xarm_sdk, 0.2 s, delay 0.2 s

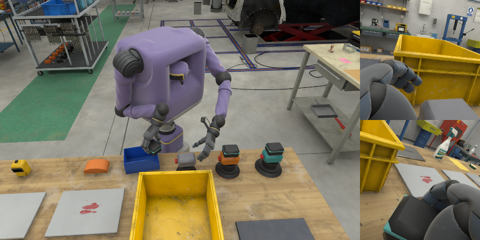R 242 -323 1019, 19 -11 -98, -10 -99 9, 54, tips 17 5 106, 26 74 106, 7 74 106. L 426 -192 1015, -36 -70 -62, -81 56 -15, 83, tips 17 11 104, 26 -92 107, 7 -92 107. Camera 908 -836 1828, -54 58 -61, 74 67 -1
right.set_servo_cartesian([241.6, -322.5, 1018.9, 174.7, -11.3, -4.9])
right.set_gripper_position(554)
right.move_thumb(17.1, 4.7, 106.0)
right.move_index(26.3, 74.1, 106.4)
right.move_middle(7.2, 74.2, 106.4)
left.set_servo_cartesian([426.1, -191.8, 1014.9, -166.1, -50.3, -135.4])
left.set_gripper_position(850)
left.move_thumb(17.3, 11.2, 104.1)
left.move_index(26.3, -91.9, 106.5)
left.move_middle(7.2, -91.9, 106.5)

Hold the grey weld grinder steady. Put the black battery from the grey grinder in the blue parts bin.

right.set_servo_cartesian([195.9, -345.9, 1009.8, 174.0, -9.4, -19.4])
right.set_gripper_position(401)
right.move_thumb(19.6, 46.5, 95.7)
right.move_index(26.3, 45.7, 98.4)
right.move_middle(7.2, 57.7, 103.4)
left.set_servo_cartesian([431.7, -119.6, 1052.4, -166.1, -50.4, -135.4])
left.move_thumb(17.3, 12.2, 103.5)
left.move_index(26.3, -92.6, 106.6)
left.move_middle(7.2, -91.8, 106.5)
